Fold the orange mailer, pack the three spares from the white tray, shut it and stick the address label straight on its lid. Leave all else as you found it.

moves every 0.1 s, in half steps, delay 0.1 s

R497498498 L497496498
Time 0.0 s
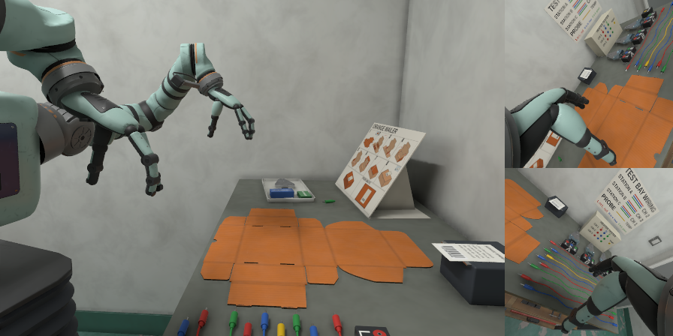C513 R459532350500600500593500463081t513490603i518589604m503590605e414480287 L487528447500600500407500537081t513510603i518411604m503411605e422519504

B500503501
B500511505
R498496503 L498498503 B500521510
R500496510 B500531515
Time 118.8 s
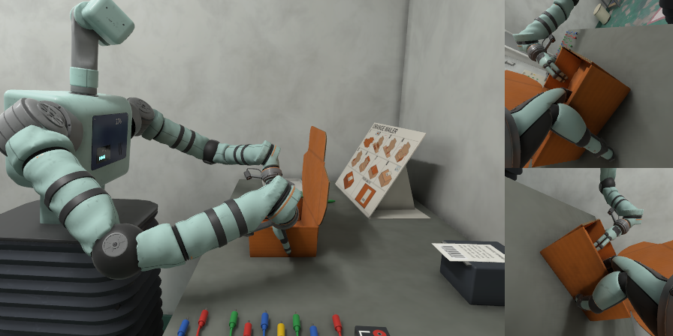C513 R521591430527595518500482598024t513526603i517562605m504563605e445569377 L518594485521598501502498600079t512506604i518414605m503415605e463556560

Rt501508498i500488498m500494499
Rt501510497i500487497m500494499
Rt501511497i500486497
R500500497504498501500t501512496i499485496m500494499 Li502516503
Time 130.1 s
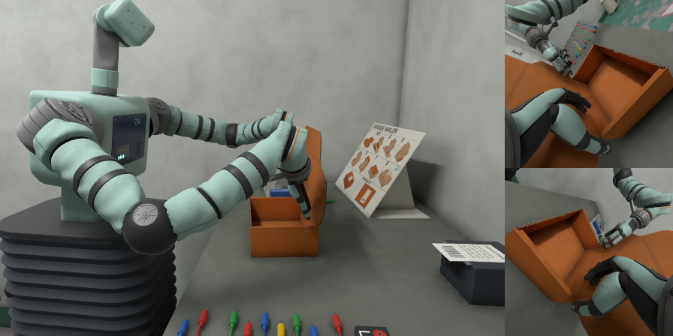C513 R531570430534594499507499600040t512513604i517565605m503565605e458557375 L531570485520598508494493600063t513499605i518423605m503423605e482540563

R495494497502502501500 L493496503500498500500t500501500i500499500m500499500
R497490490508512506500 L490498528497484500500
R496486485516522511500 L484498555496472502500t500502500i500498500m500498500
R492482480520526514500 L477496564496466502500
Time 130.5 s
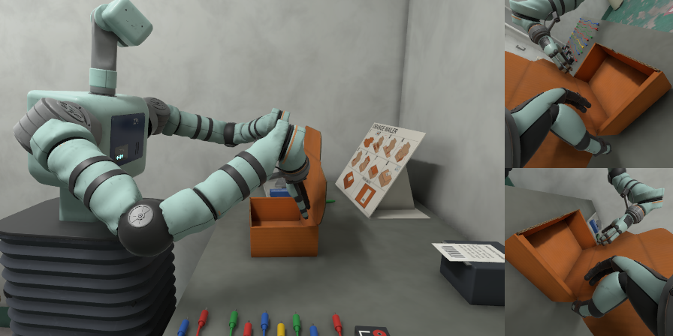C513 R530568428530595502516493598040t512513604i517565605m503565605e456557373 L528570490518598509483494598065t512500605i518422606m503422605e478540569

R490480479520528514500 L475496563494464501500t500502500i500498500m500498500
R492480477520528514500 L475496563494466501500m500498500
R492482477520528514500 L480496564495466504500t500502500i500498500m500498500
R493482478520528514500 L484498565495464504500m500498500
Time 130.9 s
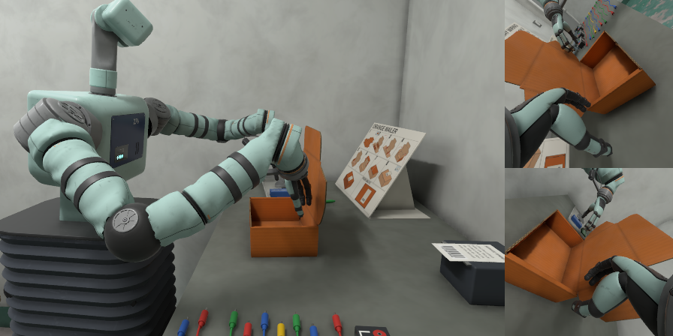C513 R528564423521597511538481591040t512513604i517565605m503565605e452557369 L523570505515599509457498590070t512502605i518419606m503420605e468537582

R493484478520526514500 L486498566496464502500t500502500i500498500m500498500
R493482478520526514500 L489498568496466502500
R492480477520528514500 L493498569495466504500t500502500i500498500m500498500
R492482477520528514500 L500498570495464504500i500499500
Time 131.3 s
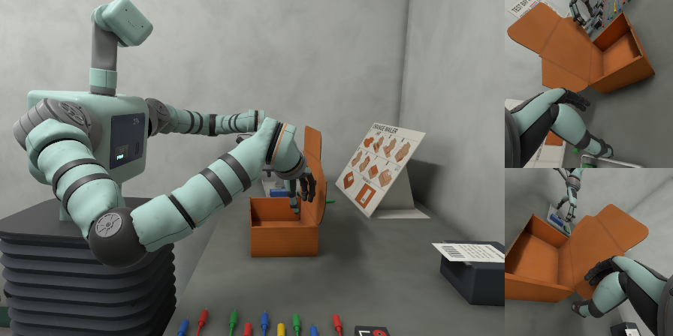C513 R526561419514596522558473577040t512513604i517565605m503565605e448558365 L521570520510599508434500575074t512504605i518417605m503418605e458532592

R492482477520528514500e484506489 L504496574496464502500t500502500i500499500m500498500
R492484477520528514500 L509496575496466502500
R493482478520526514500 L512498574496466502500i500498500m500498500
R495484479520526514500 L513498575496464502500i500499500
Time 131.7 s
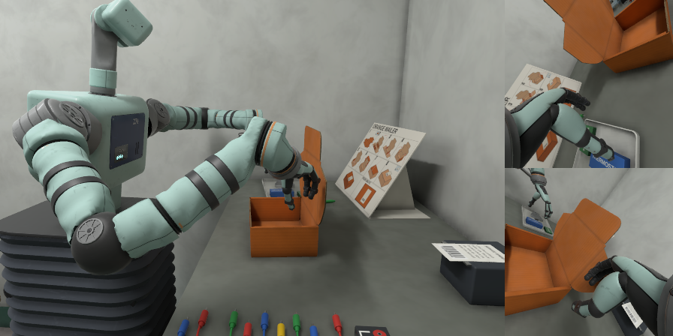C513 R525557414510593534576470558040t512513604i517565605m503565605e444558361 L524570536506600507416502555078t512506604i518415605m503416605e449525598

R495482482520528514500t501501500 L515498576496464502500t501501500i500499500m500498500
R499482484520528514500 L515496576496466502500
R502482487520528514500 L515498576496466502500t500502499i500499499m500498500
R505482489520526514500i500499500 L515504579496466502500t500501500m500499500e484496506
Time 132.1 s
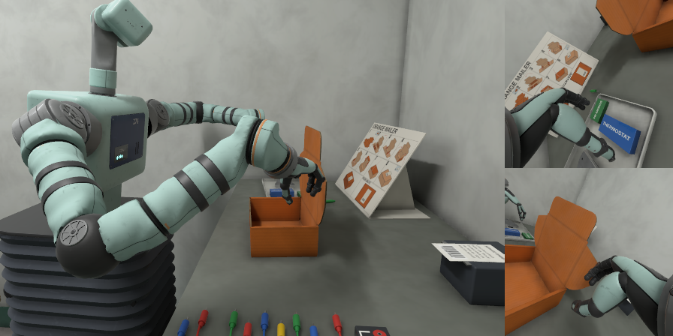C513 R525554411509588546589472536039t513514604i517565605m503565605e441558358 L527570553503600504405501530081t513507604i518414605m503414605e443520601

R509482491520526514500t500500501i500500501 L515510584497468500500e484498506
R512482494520528514500t500504500i500498500m500499500 L517516587497472500500
R512482496520528514500t500501500i500499500 L517522590499472502500
R514482498520528514500t500504500i500497500m500498500e509502504 L516526592499472502500
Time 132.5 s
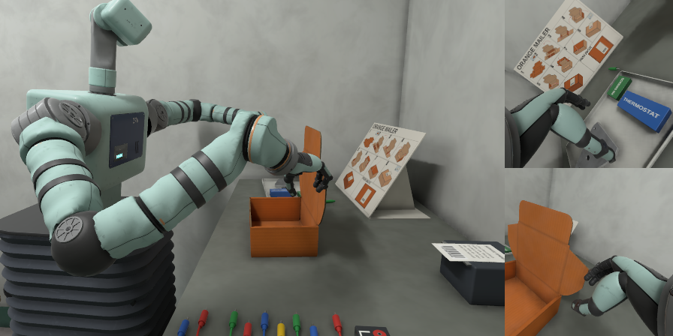C513 R528550410511581557597479512036t513516604i517564605m503565605e441556358 L531574573501600501400500508080t513508604i518417606m503413605e440519602

R514482498520528514500t500499500i501500500m500501500 L515526586497476500500
R512482496520528514500m500499500 L509514553500486500500
R512480496520528514500i501500500 L501502516
R512480494521528512500i500499500
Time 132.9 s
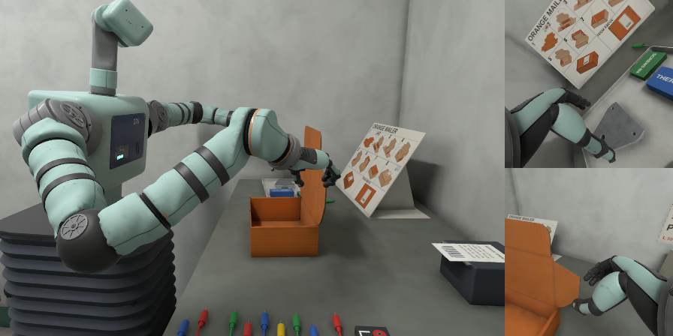C513 R532546410515573567599489489036t513515604i518564605m503564605e443555358 L534578585500600500400500496080t513508604i518417606m503413605e440521602

R511482495519526511500i499499500 L495496497500500500500
R507490497511516508500 L497496498
hold
hold
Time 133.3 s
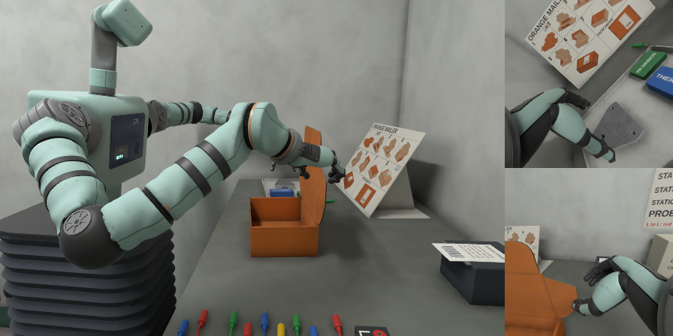C513 R534544410520568571597497476036t513515604i517563605m503563605e444554358 L534578585500600500400500496080t513508604i518417606m503413605e440521602

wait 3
R497496498
R497494498 L497496498
hold
hold
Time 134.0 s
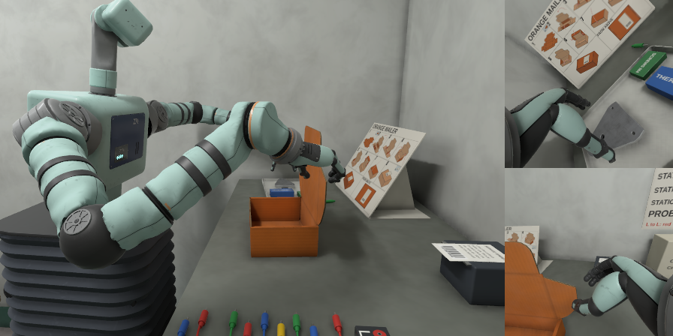C513 R534544409520568571597497476036t513515604i517563605m503563605e444554358 L534578585500600500400500496080t513508604i518417606m503413605e440521602

R497498498 L498496499
hold
L498514499
L500548500
L500562500
L500554500
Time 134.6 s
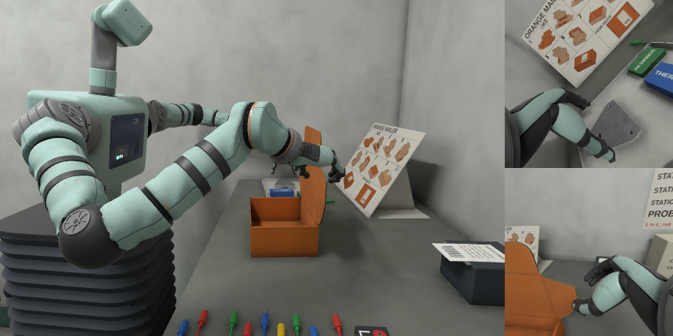C513 R534544409520568571597497476036t513515604i517563605m503563605e444554358 L534585585499600500400499496080t513508604i518417606m503413605e441527601

L497534500
L497512498
L497498498
hold
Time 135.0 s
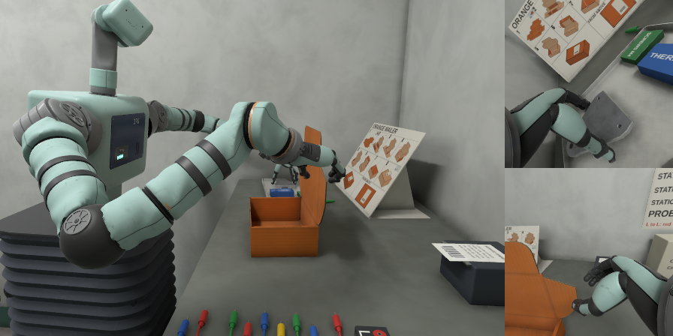C513 R534544409520568571597497476036t513515604i517563605m503563605e444554358 L534592585500600500400500496080t513508604i518417606m503413605e441530601

Lt500497501m500501500
Lt500492502i500499500m500502500
Lt500497500i500498499
Lt500498500i500500499m500504500
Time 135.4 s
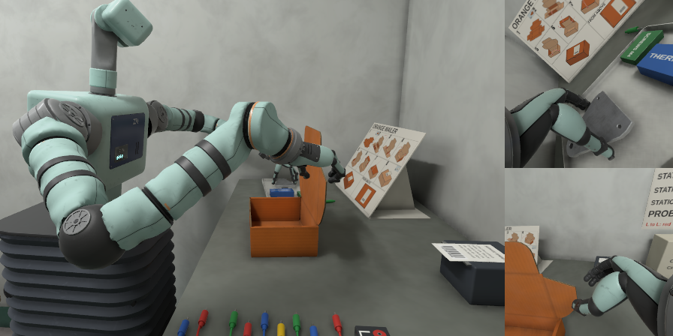C513 R534544409520568571597497476036t513515604i517563605m503563605e444554358 L534592585500600500400500496075t513504605i518417606m503415605e441530601

hold
Li500499499
hold
Lt500494501m500503500
Lt500484501i500504501m500506500
Lt501475500i500511501m500509500
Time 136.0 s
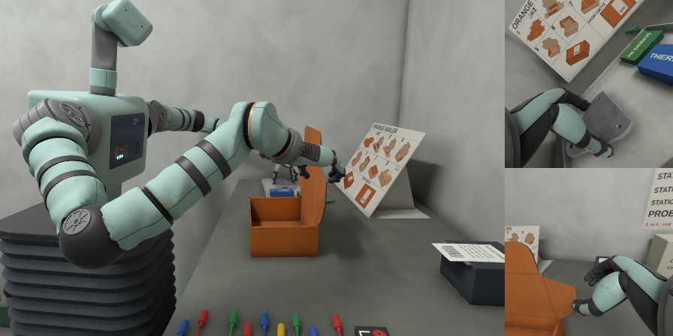C513 R534544409520568571597497476036t513515604i517563605m503563605e444554358 L534592585500600500400500496069t513501605i517420607m503419605e441530601

Lt502467497i499519501m500511499
Lt502471498i499521502m500508500
Lt502469495i499523500m500511499
Li500524500
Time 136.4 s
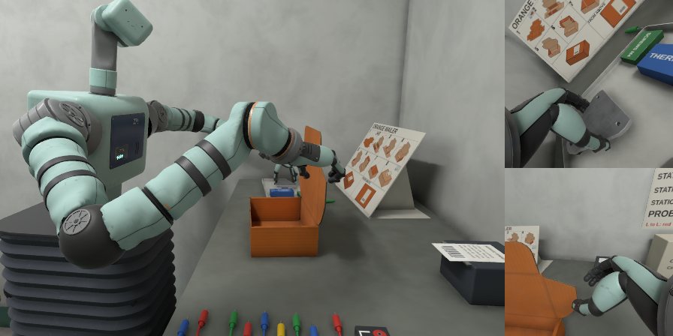C513 R534544409520568571597497476036t513515604i517563605m503563605e444554358 L534592585500600500400500496061t513495606i517420607m503424605e441530601

hold
Lt502468495i500522500m500509499
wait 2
L498490499
L498480499
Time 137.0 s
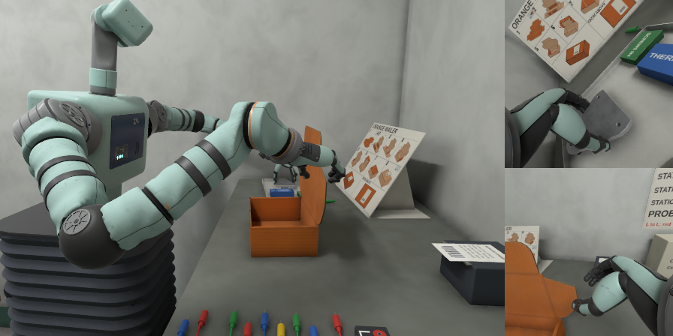C513 R534544409520568571597497476036t513515604i517563605m503563605e444554358 L534592585500600500400500496060t512496605i518422607m503425605e441530601

L498464499
L497450498
L497454498
hold
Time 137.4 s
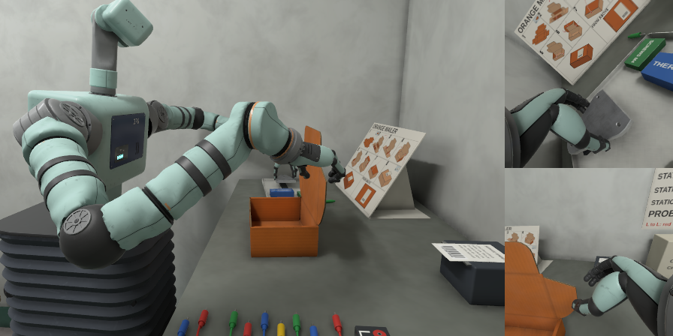C513 R534544409520568571597497476036t513515604i517563605m503563605e444554358 L534586585500600500400500496060t512496605i518422607m503425605e441526601

hold
hold
L498494499
L495488494498502499500
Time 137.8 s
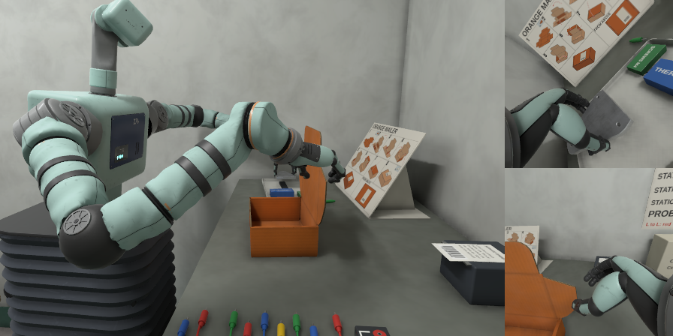C513 R534544409520568571597497476036t513515604i517563605m503563605e444554358 L534583585500600500400500496060t512496605i518422607m503425605e440524601

L489464468500512497500
L482438439501520498500
L477436421500526500500
L475446414499528502500
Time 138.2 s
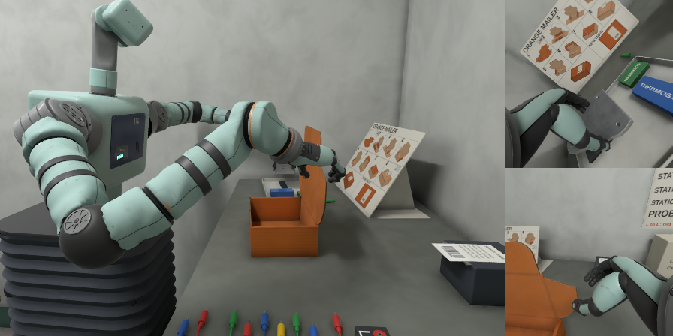C513 R534544409520568571597497476036t513515604i517563605m503563605e444554358 L531573574501600500400501509060t512496605i518422607m503425605e439518602

L475464407499530502500
L474482401500534500500
L473490398500534500500
L472492397499534502500t504468495
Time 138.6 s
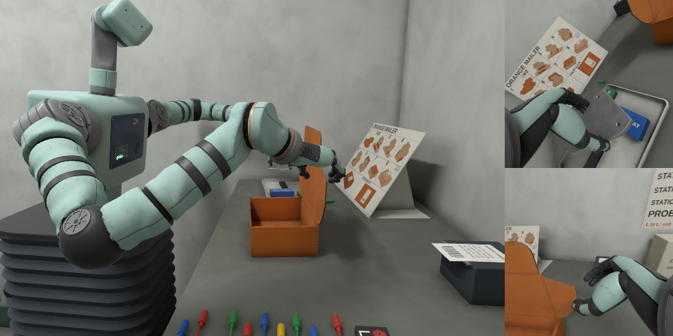C513 R534544409520568571597497476036t513515604i517563605m503563605e444554358 L526569553500600501406500533060t512496605i518422607m503425605e442519601

L472494397497536500500
L472494397498536499500
L475494397500534500500
L478492399500534500500
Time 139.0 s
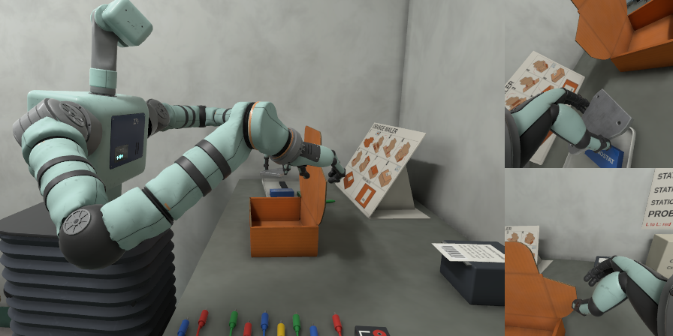C513 R534544409520568571597497476036t513515604i517563605m503563605e444554358 L521569530500600500418500557060t514496605i518421607m503425605e451527597

L481492401497536500500
L483494403497536500500
L488494406500536500500t501468495
L491492408500536500500
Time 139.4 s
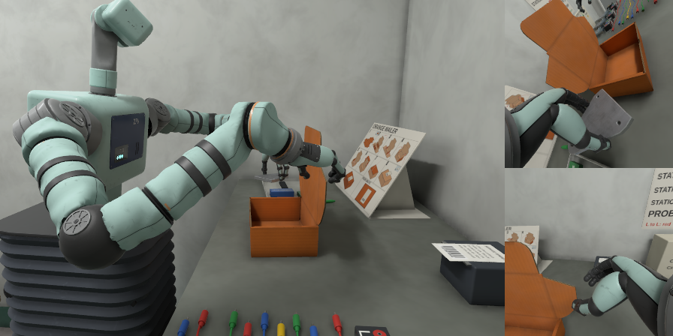C513 R534544409520568571597497476036t513515604i517563605m503563605e444554358 L517568509500600500436500577060t514496605i518421607m503425605e463534588

L495492409498536499500
L497492410498536499500
L499492411500536500500
L499492411500536500500
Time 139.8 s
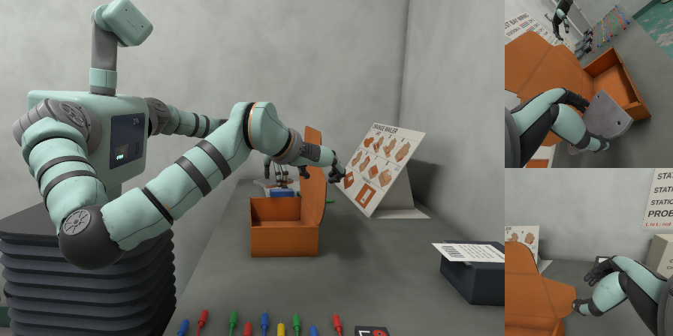C513 R534544409520568571597497476036t513515604i517563605m503563605e444554358 L517567489500600500460500592060t514496605i518421607m503425605e476538574

L499494411498536499500e545520419
L499494411498536499500e540518415
L496496414498534499500
L496502422498532499500
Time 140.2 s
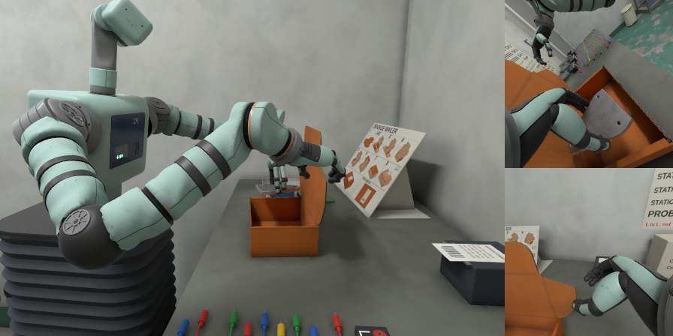C513 R534544409520568571597497476036t513515604i517563605m503563605e443554358 L517567469500600500487500599060t514496605i518421607m503425605e485541555

L499526446500522500500
L498552472500512500500
L499570492
L499578502
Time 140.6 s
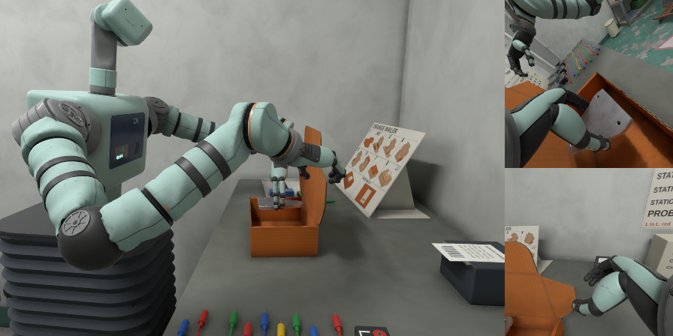C513 R534544409520568571597497476036t513515604i517563605m503563605e443554358 L517576460499600501499499600060t513496605i518421607m503425605e486545547

L498572503498500499500t500469495m501509499
L498558503
L496544502
L496530502
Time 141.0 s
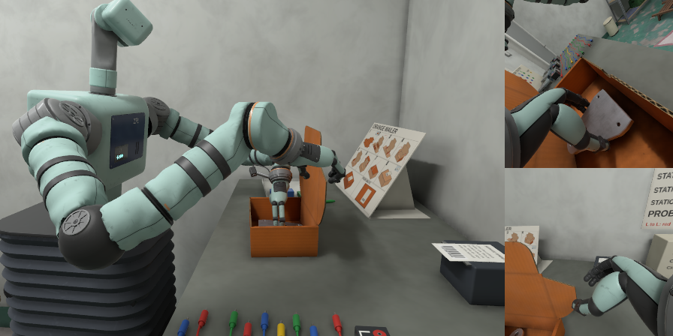C513 R534544409520568571597497476036t513515604i517563605m503563605e443554358 L517592461500600500499500600060t512496605i518422607m504425605e482555546

L499512502
L499500502t503468496i498521500
hold
L497498500t503476498i499516500m500506499
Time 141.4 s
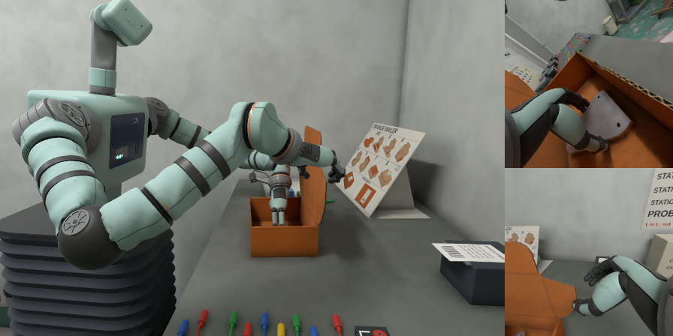C513 R533544409520568571597497476036t513515604i517563605m503563605e443554358 L517594461500600500499500600060t511496605i517422607m504425605e481556546

Lt501492500i500505501m500502500
Lt500501500i501499500m500499500
Lt500502500i501498500m500498500
Lt499500500i501500500m500499500
Lt500499500i500499500m500499500
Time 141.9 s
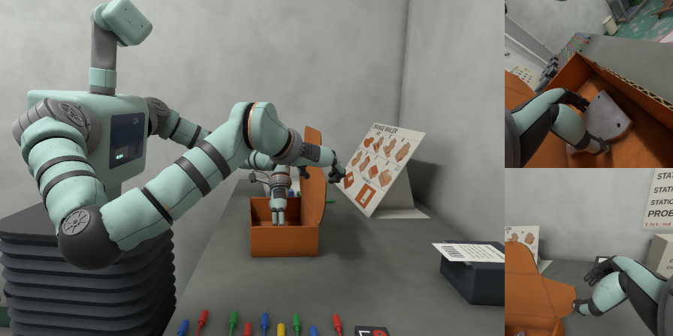C513 R534544409520568571597497476036t513515604i517563605m503563605e443554358 L517594460500600500499500600065t512499605i518419607m504423605e481556546

Lt500503500i500498499m500496500
Li500497499
hold
Li500499500
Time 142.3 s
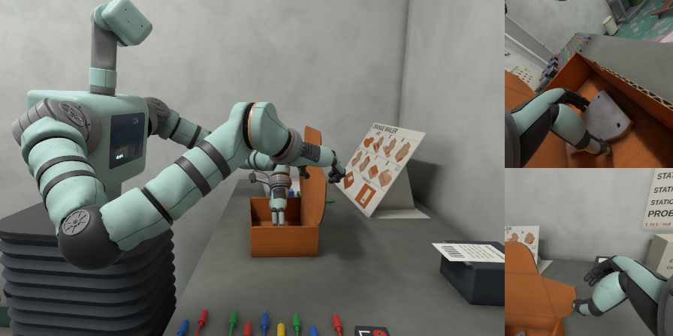C513 R534544409520568571597497476036t513515604i517563605m503563605e443554358 L517594460500600500499500600070t511502605i518417606m504420605e481556546

Lt500501500m500498500
Lt501505499i500497499m500492500
Li499496499m500491500
Li499496499
Lt501502500m500498500
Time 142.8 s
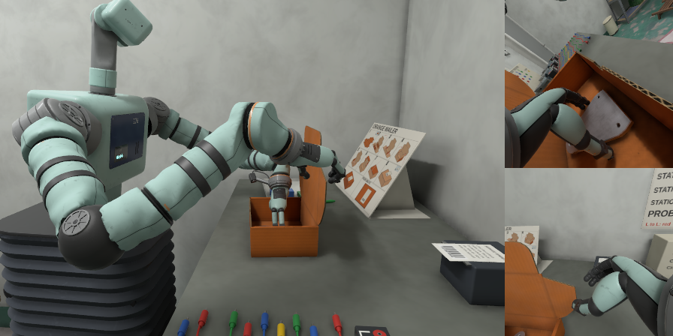C513 R534544409520568571597497476036t513515604i517563605m503563605e443554358 L517594460500600500499500600081t512506604i518413605m504411605e481556546

Lt500502500i500501500m500501500
L499494502t500501500m500502500
L498474503
L498450503
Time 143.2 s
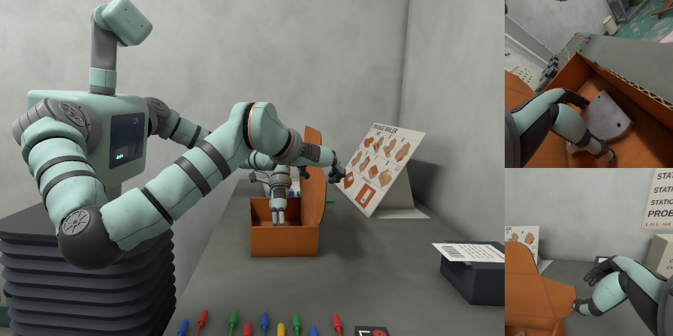C513 R534544409520568571597497476036t513515604i517563605m503563605e443554358 L517592461500600500499500600081t512508604i518414605m504413605e482555546

L497432500
L498424503
L498430513
L499440526
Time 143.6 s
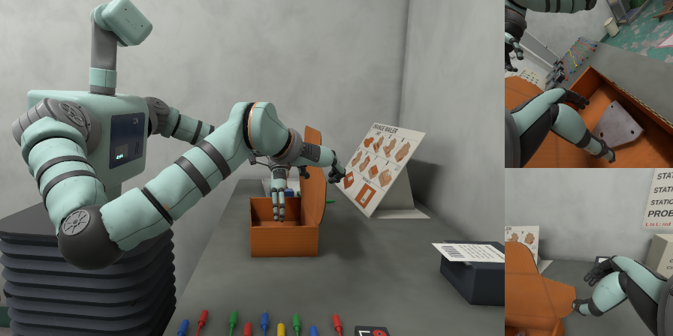C513 R534544409520568571597497476036t513515604i517563605m503563605e443554358 L517578462500600500499500600081t512508604i518414605m504413605e485547548

L498444530
L498448538
L500468563e488490545
L502488592
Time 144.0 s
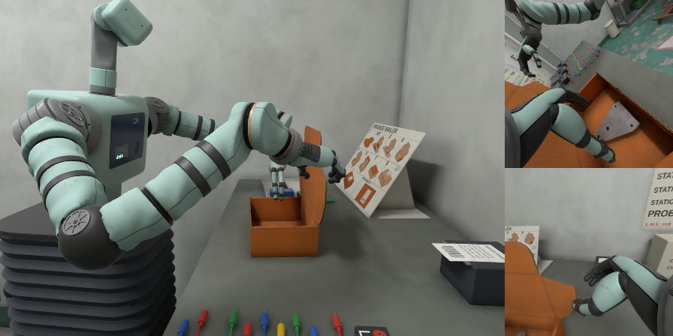C513 R534544409520568571597497476036t513515604i517563605m503563605e443554358 L517568471500600500499500600081t512508604i518414605m504413605e484542556

L501498606500498500500
L504498610t500499500m500501500
L502498609
L503500607
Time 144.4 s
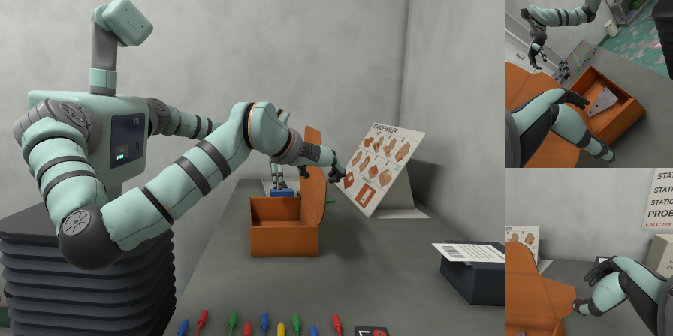C513 R534544409520568571597497476036t513515604i517563605m503563605e443554358 L518568492501600499498501600081t512507604i518414605m504413605e478541569

L508500603502498501500
L515498601i500501500m500501500
L529498594502498501500
L544498587t500499500
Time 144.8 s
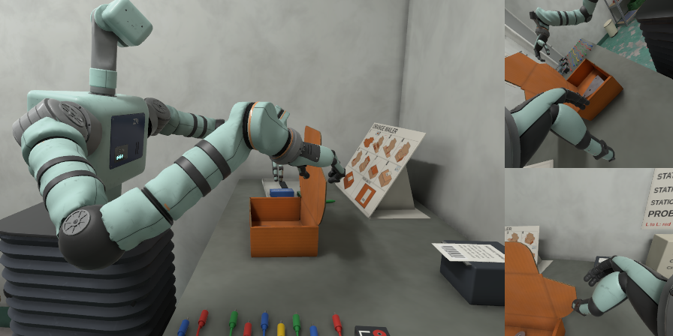C513 R534544409520568571597497476036t513515604i517563605m503563605e443554358 L521568514500600499497501600080t512507604i518414605m504414605e468538582

L558502582500498500500
L567504576500496500500
L568516570
L566530566503498500500
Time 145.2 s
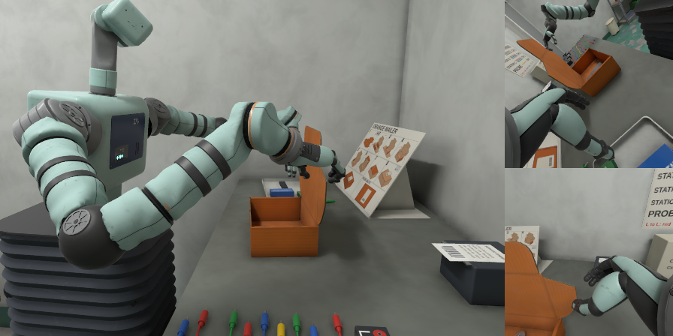C513 R534544409520568571597497476036t513515604i517563605m503563605e444554358 L535569532499600499495501600079t513506604i518415605m504414605e469536582

L563544564
L556550556502498497500
L531532532
hold
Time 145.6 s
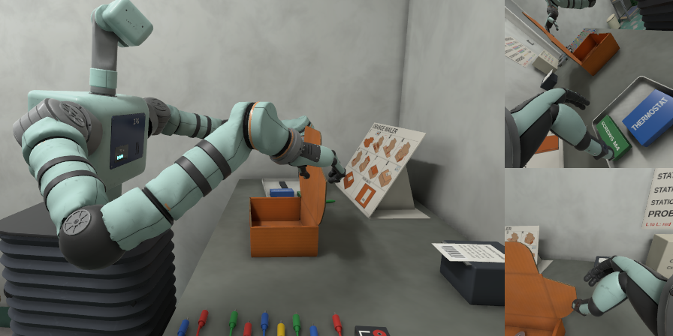C513 R534544409520568571597497476036t513515604i517563605m503563605e444554358 L548579546500600498494501600079t513506604i518415605m504414605e477538572

L498498499
hold
hold
hold
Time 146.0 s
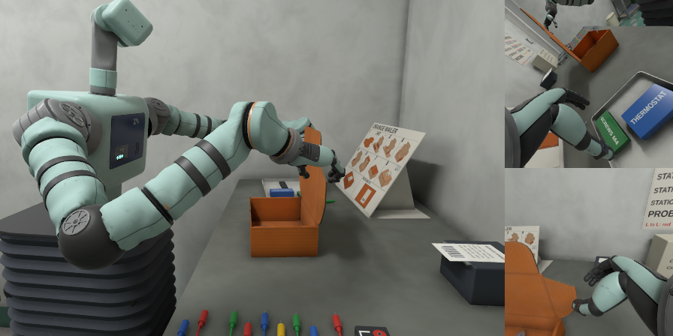C513 R533544409520568571597497476036t513515604i517563605m503563605e443554358 L548579546500600499494501600079t513506604i518415605m504414605e477538572

hold
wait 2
L496498499
hold
hold
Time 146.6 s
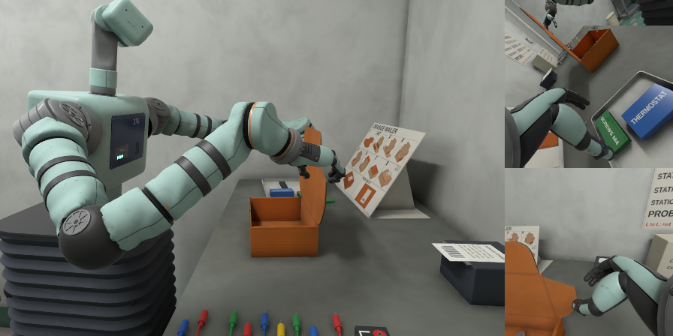C513 R534544409520568571597497476036t513515604i517563605m503563605e443554358 L548580546500600500494500600079t513506604i518415605m504414605e477538572

hold
L498530499
L498562499500498500500
L497560500
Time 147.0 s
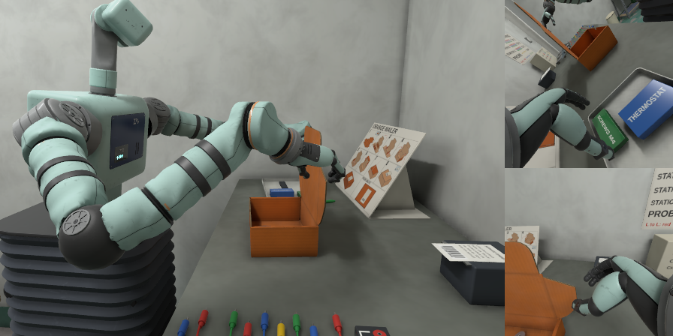C513 R534544409520568571597497476036t513515604i517563605m503563605e443554358 L548585545500600499493501600079t513506604i518415605m504414605e477540571

L496544499
L496522499
hold
hold
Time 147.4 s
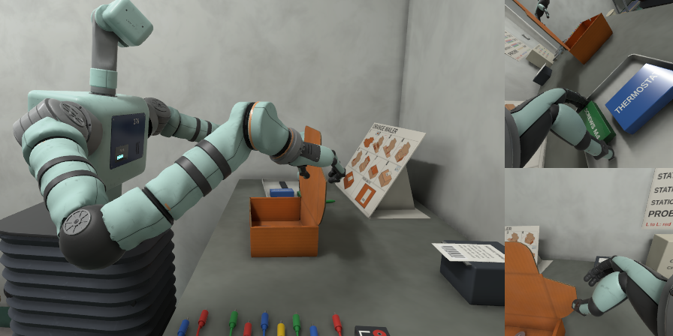C513 R534544409520568571597497476036t513515604i517563605m503563605e443554358 L548593546500600499493501600078t513506604i518415605m504416605e477544569

Lt500498500i500502500m500501500
hold
Lt500497500i500504500m500503500
Lt500494501i500504501
Lt500496500i500504500m500503500
Lt500495501i500503501
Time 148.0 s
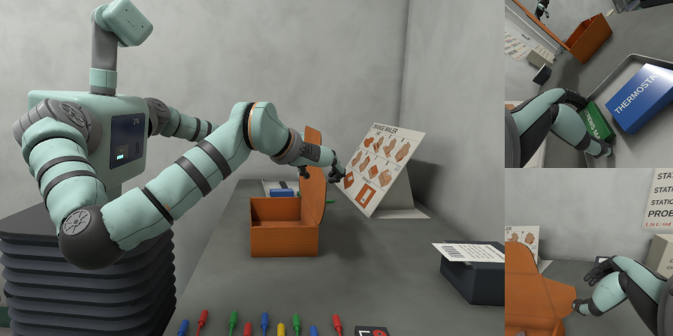C513 R534544409520568571597497476036t513515604i517563605m503563605e443554358 L548593545500600499493501600068t513501604i518420605m504419605e477544569

Lt500492501i500505501m500502501
Lt500488501i500507501m500503500
hold
Lm500504500
Li500507500
L498486499t501490500
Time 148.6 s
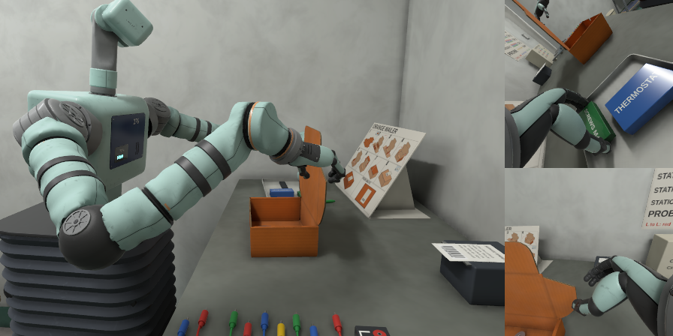C513 R534544409520568571597497476036t513515604i517563605m503563605e443554358 L548593546500600500493500600066t512499605i518421606m504420605e477544569

L497472500
L496458499
L497452498
L497466500
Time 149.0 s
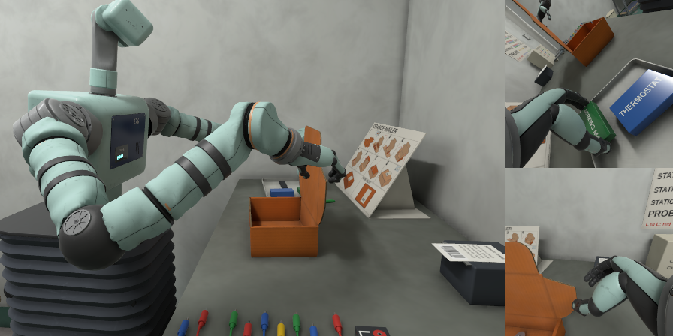C513 R534544409520568571597497476036t513515604i517563605m503563605e443554358 L548588546500600500493500600066t513499605i518421605m504420605e477542570

hold
L497496498
hold
L495490497500498500500
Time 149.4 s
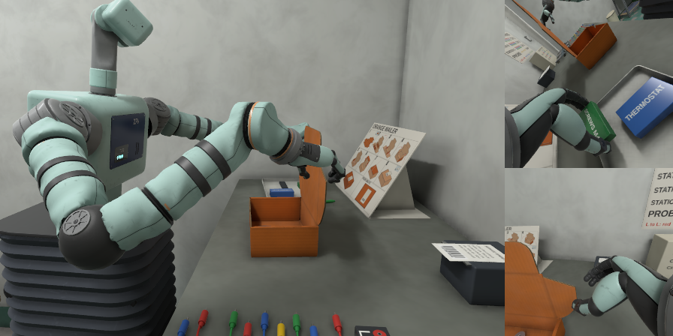C513 R534544409520568571597497476036t513515604i517563605m503563605e443554358 L548585546500600500493500600066t513499605i518421605m504420605e477541571

L481456485500490500500
L466422471500482500500
L453422460500476500500
L444442454499472502500
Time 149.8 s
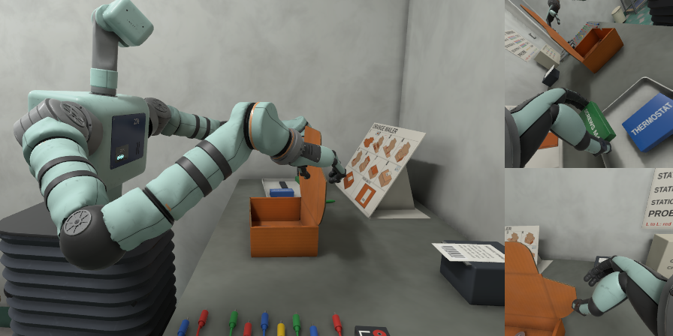C513 R534544409520568571597497476036t513515604i517563605m503563605e443554358 L544574541500600500483500599066t513499605i518421605m504420605e470538580

L439466448499468502500
L436484441497464500500
L434492437497462500500
L438492435499462502500
